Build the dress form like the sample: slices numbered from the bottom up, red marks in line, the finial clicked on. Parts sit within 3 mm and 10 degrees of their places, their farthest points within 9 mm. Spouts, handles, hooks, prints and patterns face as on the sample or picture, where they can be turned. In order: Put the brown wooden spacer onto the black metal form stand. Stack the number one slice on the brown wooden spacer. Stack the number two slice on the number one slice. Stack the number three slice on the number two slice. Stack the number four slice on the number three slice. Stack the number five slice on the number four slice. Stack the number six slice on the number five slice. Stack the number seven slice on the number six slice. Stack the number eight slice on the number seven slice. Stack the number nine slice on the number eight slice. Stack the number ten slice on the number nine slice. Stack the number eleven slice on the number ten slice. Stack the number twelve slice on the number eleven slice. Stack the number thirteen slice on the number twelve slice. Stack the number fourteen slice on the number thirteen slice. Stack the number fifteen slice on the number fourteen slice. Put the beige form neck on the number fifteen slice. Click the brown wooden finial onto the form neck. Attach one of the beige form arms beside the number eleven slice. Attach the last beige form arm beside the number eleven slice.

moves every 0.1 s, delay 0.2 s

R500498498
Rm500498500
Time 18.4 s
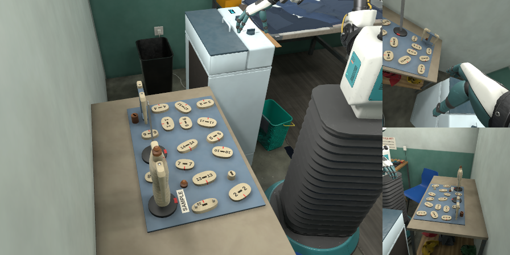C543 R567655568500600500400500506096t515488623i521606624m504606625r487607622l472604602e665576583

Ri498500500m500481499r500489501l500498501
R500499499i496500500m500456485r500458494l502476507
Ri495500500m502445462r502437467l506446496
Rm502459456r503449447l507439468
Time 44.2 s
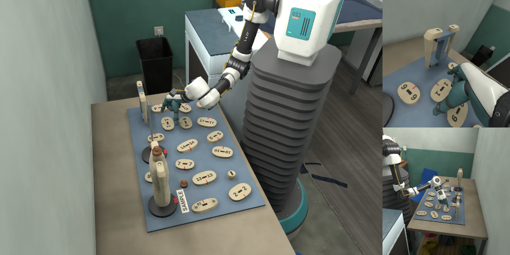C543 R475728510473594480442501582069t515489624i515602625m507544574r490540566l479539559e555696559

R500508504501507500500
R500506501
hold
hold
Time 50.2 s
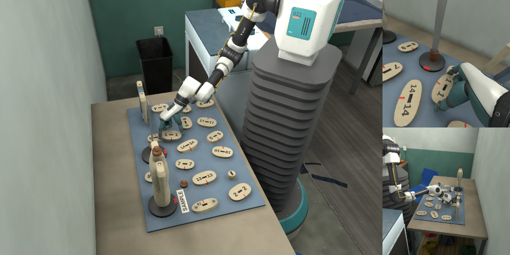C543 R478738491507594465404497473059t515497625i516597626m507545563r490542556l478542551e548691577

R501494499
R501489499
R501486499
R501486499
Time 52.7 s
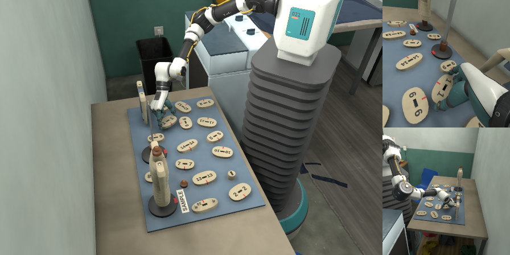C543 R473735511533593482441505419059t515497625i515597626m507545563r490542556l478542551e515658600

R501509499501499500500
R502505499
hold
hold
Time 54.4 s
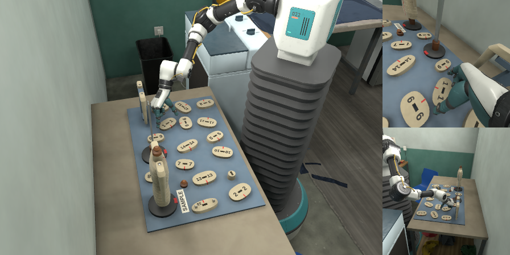C543 R473734511527594477426505432067t515490624i515601625m507544572r490541562l478539556e519659602

R502499498501519501500r500500502
R502497498501520501500l500501501
R501496499500520501500r500500501
R501495500500520501500
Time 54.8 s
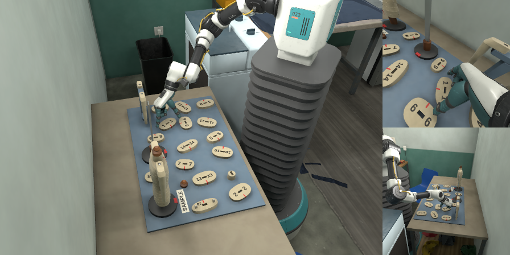C543 R474735511520594472413504452067t515490624i515601625m507543574r490540565l479538559e527666602

R500494500500520501500
R501494501500520501500
R501495501500520501500
R502496501500520500500
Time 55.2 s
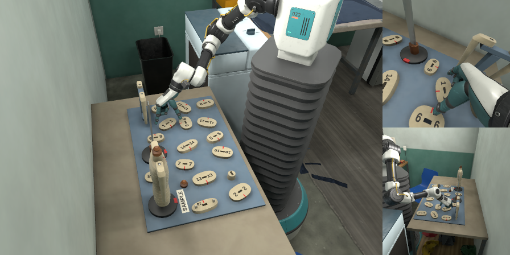C543 R473733511510594468403503477067t515490624i515601625m507543574r490540566l479539559e534673600

R503497501500521500500
R504497501500520501500
R504497501500520501500
R504496501500520501500
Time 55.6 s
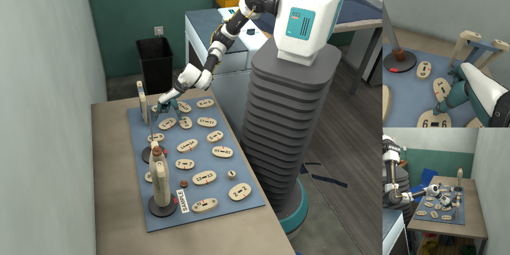C543 R473732512500594466400502505067t515490624i515601625m507543574r490540566l479539559e541680595

R504495501500520500500
R504495501501519500500
R504495501501519500500
R504495501501520501500
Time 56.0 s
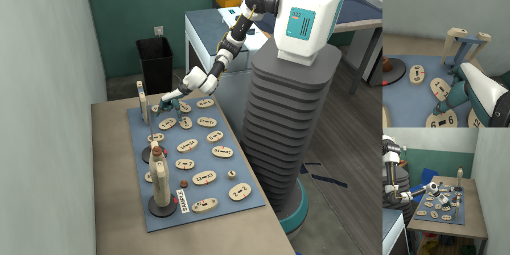C543 R475731513490594467405501532067t515490624i515601625m507543574r490540566l479539559e549687587

R503495501500520501500
R503497500500518501500
R502500500500516500500t500508501i500495500
R500505498501511500500t500514501i500489500
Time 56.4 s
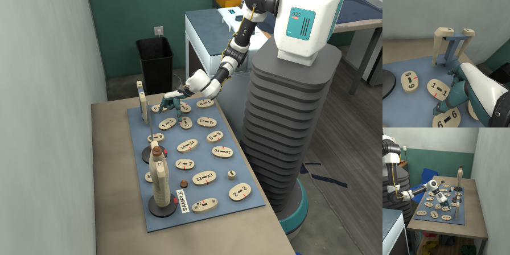C543 R475729514481594471418501557067t515490624i515601625m507543574r490540566l479539559e554692578

R499507498501507500500
R500506498t500509499
Rt500503499
Rt500501500i500498500
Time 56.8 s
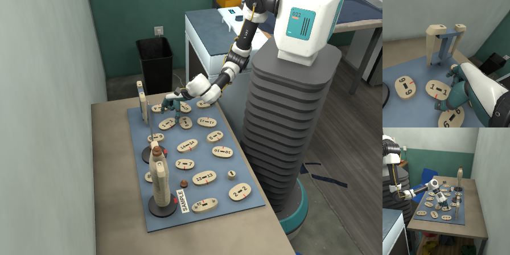C543 R475731514477594476428500570050t515502625i515590626m507543574r490540566l479539559e555694570

Rt500506500i500492500m500500499r500500499l500500499
Rt500501500i500498500m500500501r500499500l500500501
R499502500r500500501
R498508500500500501500r500500501l500500501
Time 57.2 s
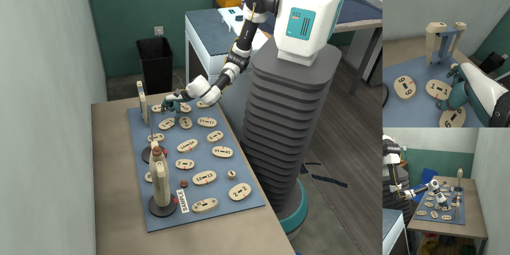C543 R475732514476594476429500570044t515506624i515587625m507543574r490540566l479539559e555694570

R497513499
R498515498
R498513497500499500500t500503500i500497500m500500499
R498511497t500508500i500492500m500500498r500500498l501500498
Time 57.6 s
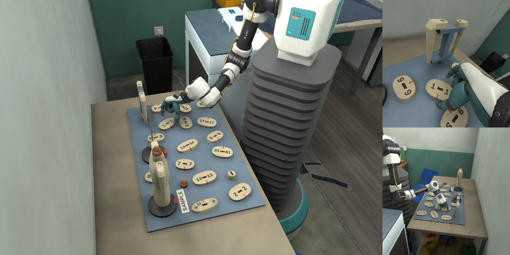C543 R474735514476594476429500570044t515507624i515587625m507543575r490540566l478539560e556694570

R499507497t500503500i500498500m499500500r500500499l501500499
R500503498t500508500i500493500m500500499r500500499l500500499
Rt499500500i500501500m500500501r500500501l500500501
Rt500499500
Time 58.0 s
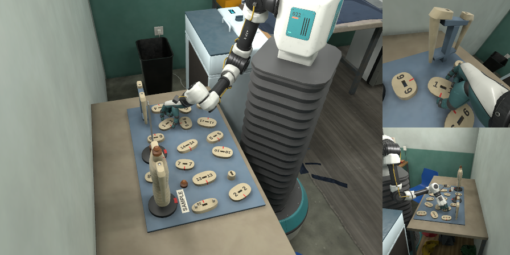C543 R473740513476594476428500570036t515511624i515582625m506543573r490540565l479539559e556694568

Ri500501500
Rt500504500i500495500
R500499499
R500500499t500505500i500495500
hold
R501499499t501509499i501491499m500500497r500500498l500500498
R501492499t501515498i501486498r500500497l501500497
R501482498500499500500i501486498m500500497
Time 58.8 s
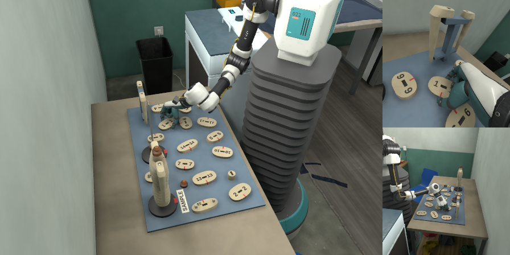C543 R473740513476594476428500570034t515513624i515580625m506543574r490540566l479539560e556695568

R499469494500496500500t501515498i502485498m500500497r500500497l501501497
R498460489500493500500i502485498m500500497r500500497
R497452483500488501500m500500497l500500498
R497449478500485500500m500500497r500500497l500500498
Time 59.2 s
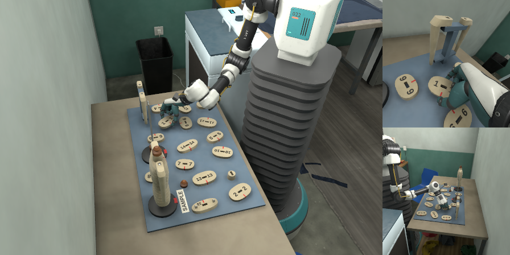C543 R473734512477594475427500568032t515514624i515579625m506543571r490540563l479539557e555694569

R496448476500483500500
R495448474500482500500m500500497r500501497l500501498
R496449474500482500500
R496449475500483500500
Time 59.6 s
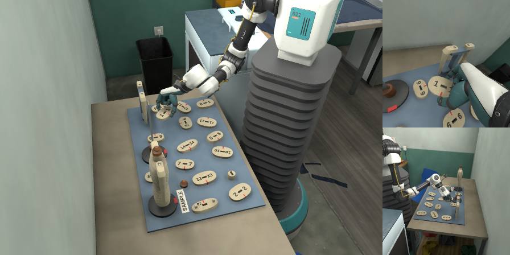C543 R472715504481594471416500554032t515514624i516579625m506543567r490540559l479540554e548693567

R497448476500483500500m500501498r500501498l500501498
R499446476499483501500
R500446478499483500500
R500446478499483500500m500501499r499502499
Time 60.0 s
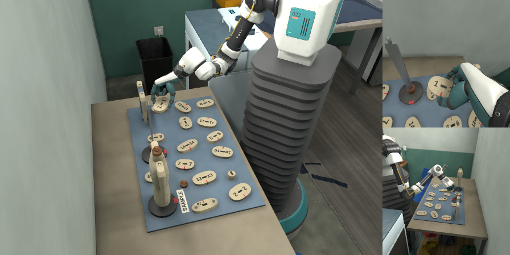C543 R470695495489594467405500532032t515514624i516579625m506544564r490541557l479541552e537691561

R498449476499483500500
R495452472500482500500
R489460467500481500500
R484471464500481500500
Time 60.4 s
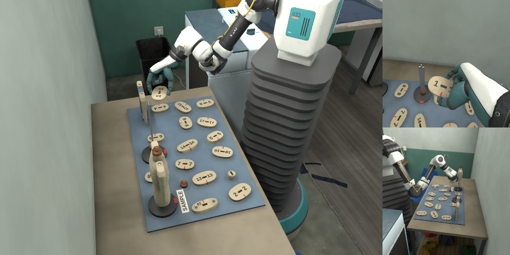C543 R470675486497593464400500509033t515514624i516579625m506545563r490543556l478541551e524685553

R481486464500483500500
R482497468500485501500
R488507479500491501500
R494511489500496501500
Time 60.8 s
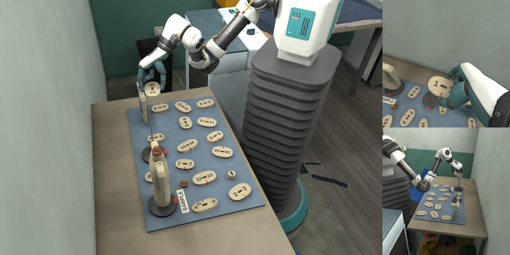C543 R464663472506594466401500483033t515514624i516579625m506545563r490543556l478542551e515677540

R500508497500499500500
R502503500
hold
hold
